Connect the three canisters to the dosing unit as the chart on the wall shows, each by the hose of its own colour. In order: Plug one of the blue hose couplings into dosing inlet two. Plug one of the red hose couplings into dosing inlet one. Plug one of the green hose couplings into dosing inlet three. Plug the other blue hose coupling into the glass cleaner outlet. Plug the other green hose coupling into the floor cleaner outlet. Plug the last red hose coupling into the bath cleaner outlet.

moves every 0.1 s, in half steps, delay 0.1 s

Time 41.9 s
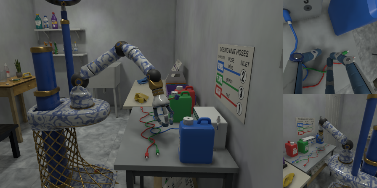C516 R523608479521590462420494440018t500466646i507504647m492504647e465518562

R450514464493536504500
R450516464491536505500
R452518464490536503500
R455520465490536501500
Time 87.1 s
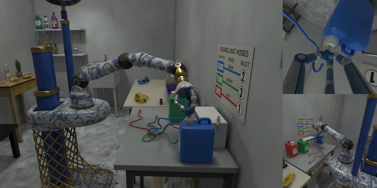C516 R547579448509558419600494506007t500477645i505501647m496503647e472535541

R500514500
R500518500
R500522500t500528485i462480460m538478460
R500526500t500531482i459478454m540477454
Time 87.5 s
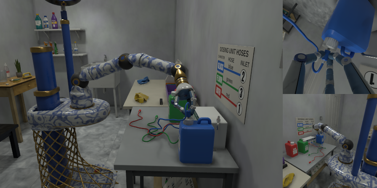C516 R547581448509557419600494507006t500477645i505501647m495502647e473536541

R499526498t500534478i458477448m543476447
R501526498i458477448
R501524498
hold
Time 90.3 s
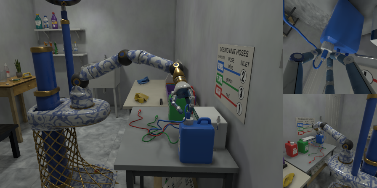C516 R546581457511563423599491507018t500466646i508504647m493504647e471530546

R477516586537500491500
R473522587540500493500
R473526587540498495500
R473528587540498495500
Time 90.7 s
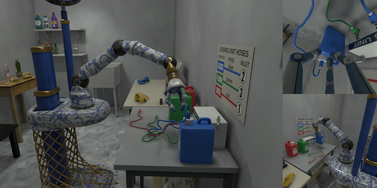C516 R541586476516580442599484505018t500466646i508504647m493504647e463516551

R472528585540500495500
R470530584540500495500
R470532584541500497500
R470532585541500497500
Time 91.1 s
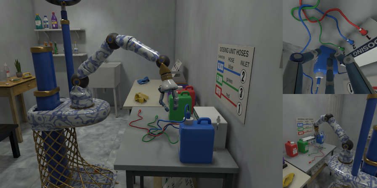C516 R535592495520592466598478500018t500466646i508504647m493504647e455506550

R472534583541500497500e474480489
R471536581541500497500e479484485
R470536584541500499500e479488479
R469536582539500499500e482492474
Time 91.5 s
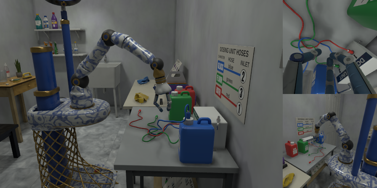C516 R529600514523597493597476493018t500466646i508504647m493504647e449502548

R471538581539500499500
R471538581542500501500
R471540581542500501500
R473542580540500501500
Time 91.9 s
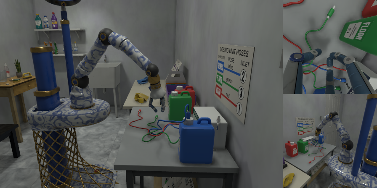C516 R523608533523595520597479487018t500466646i508504647m493504647e446500543

R477544579540500501500
R480542570535500500500
R487540558532500501500
R493534541525498501500
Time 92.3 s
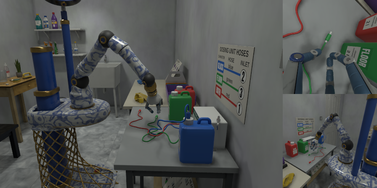C516 R518616549523587543597484481018t500466646i508504647m493504647e447503536

R499526525517498501500
R499512513508500500500
R501504504504500499500
hold
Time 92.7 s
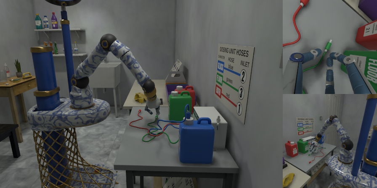C516 R518620555522583552597486481018t500466646i508504647m493504647e450508531

hold
R505508509
R509518516502500499500
R512526521
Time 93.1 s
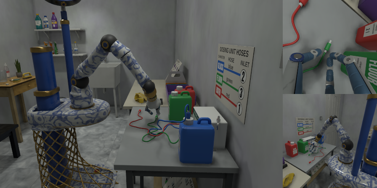C516 R518622556522582553597486481018t500466646i508504647m493504647e451509531

R513532523504500499500
R510532522
R507526519
R504518515
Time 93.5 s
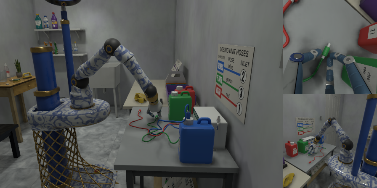C516 R521629561522581554597486480018t500466646i508504647m493504647e456515530

R505514509
R503506503
R501506502t500499501
hold
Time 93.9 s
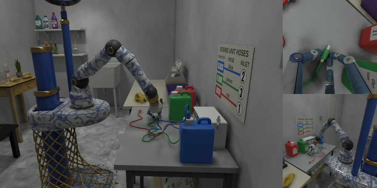C516 R521630562522581555597487480018t500467646i508504647m493504647e457516530

hold
Rt500501501i497499500m503498500
Rt500504501i496498500m504498500
R502506501
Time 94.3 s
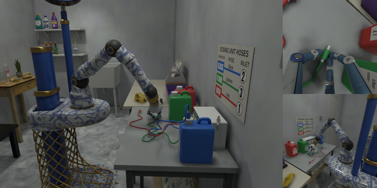C516 R521630562522581555597487480016t500468646i507503647m493504647e457516530

Rt500505500
Rt500505500
Rt500505500
Rt500501500i496499498m504498498
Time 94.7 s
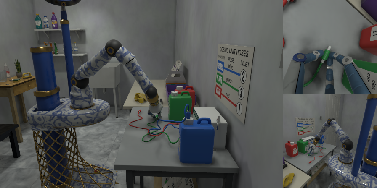C516 R521630562522581555597487480012t500473646i507502648m494503648e457516530

Rt500514494i478489484m522488484
Rt500528484i464480464m536479464
Rt500538476i457477448m543476447
Rt500536478
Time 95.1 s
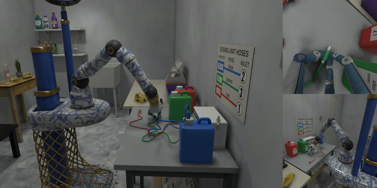C516 R522630563522581555597487480007t500476645i505501647m495502647e457516530

hold
Rt500533479m541476449
R499500498
R499492498
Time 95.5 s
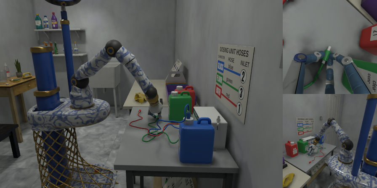C516 R522630563523581554597486480006t500477644i505501647m496502647e457516530

R499480498498500499500t500531482i459478453m540477453
R500470500494498493500t500526486i463480462m536479462
R500468500490494488500t500523489i466482467m533480467
R500464500485492484500
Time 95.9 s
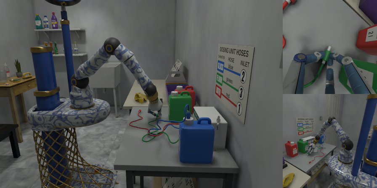C516 R522625562525582551597481483006t500477644i505502647m496503647e454511531

R501460502482490480500
R499456502477488477500t500524488
R501452502475488478500
R502450501475488478500
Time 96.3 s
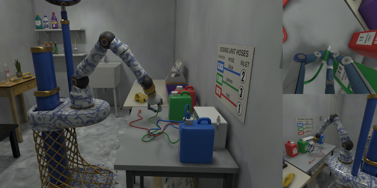C516 R522616562535585540593464495007t500476644i505501647m496502647e446502536

R502452501473486479500
R502452501471486479500
R503450503471486479500
R505450503472488481500
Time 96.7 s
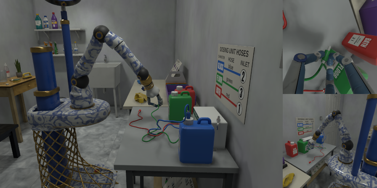C516 R523606562545585527586450513007t500476644i505501647m496502647e437495543

R506452500470488484500
R508454500468488484500t500526487i464481465m535480464
R508454500468488484500
R508454500466488485500t500529483i461479458m538478457
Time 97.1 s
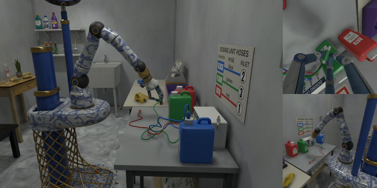C516 R524597562553584514578446530007t500477644i505501647m496502647e432490551

R510454499467488487500t500532480i459478452m540477451
R513454501468488488500t500534479i458477449m541476449
R515454500466490489500
R516456499464490490500
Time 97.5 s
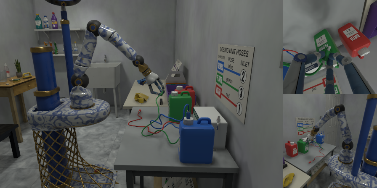C516 R527586561561579498568449553006t500477644i505501646m496502647e424487565

R520456498464490490500
R524458497464492491500
R528460496462492492500
R532464497460492493500e503522582
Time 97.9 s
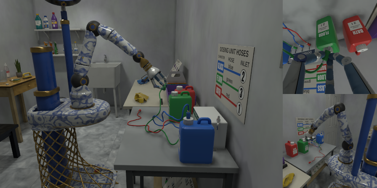C516 R531577561566574485561459568006t500477644i505501646m496502647e422487574

R534468496461492494500e509528583
R539474497463494494500e516534579
R542484494463494496500
R540498495466496497500
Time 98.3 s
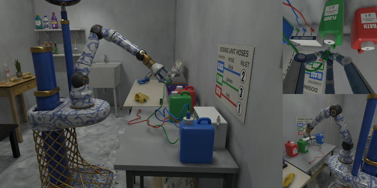C516 R540571559570564469554480581006t500477644i504501646m496502647e425494592

R532508495470496498500
R522512496477496498500m542476448
R512512497485498498500
R506508498t500529484i462479458m538478457
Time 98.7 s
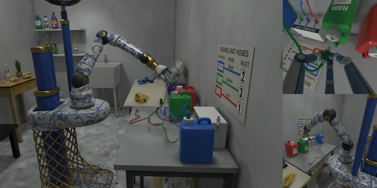C516 R545573558571558461552493585006t500477644i505501646m496502647e429501601

R502504499498500499500t500527486i463480462m537479461
R499500498t500530483i461478456m539477455
Rt500525487i464481464m536480463
Rt500527486i463480462m537479461
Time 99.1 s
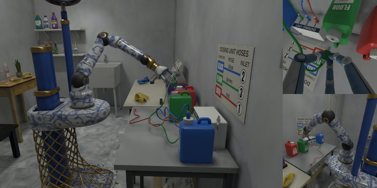C516 R546573558572556459552494585006t500477644i505501646m496502647e430503604

Rt500525487i465481464m535480464
Rt500523489i466482468m534481467
Ri466482467
Rt500525487i465481465m535480464
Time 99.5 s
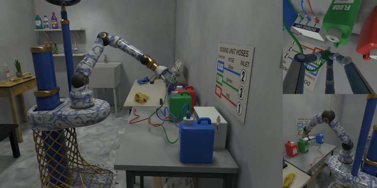C516 R546573558572556459552494585006t500477644i505501647m495502647e430503604

Ri464481464
hold
Rt500524488i466482467m534481467
hold
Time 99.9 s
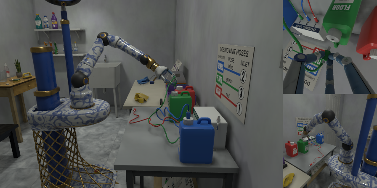C516 R546573558572556459552494585006t500477644i505501647m495502647e430503604

Rt500527486i464480463m536479462
Rt500529484i462480459m538478458
Rt500524488i466482467m534481467
hold
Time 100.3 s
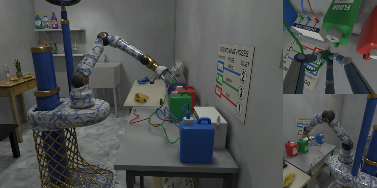C516 R546573558572556459552494585006t500477644i505501646m495502647e430503604

hold
hold
R500512500496500499500t500526487i465481465m536480464
R500522500t500524488i466482467m534481467
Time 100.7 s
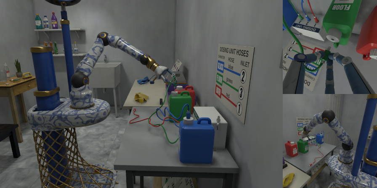C516 R546574558572556459552494585007t500477644i505501647m495502647e430503604

R501524502495500497500
R500520500
hold
Rt500527485i463480461m537479460
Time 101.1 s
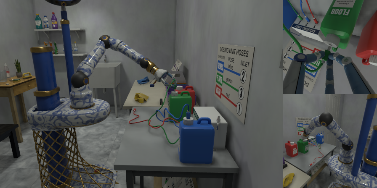C516 R546578558573554458552496585007t500477644i505501647m495502647e431508609

R498500499t500526487i465481465m536480464
Rt500524488i466482467m534481466
Rm534481467
hold
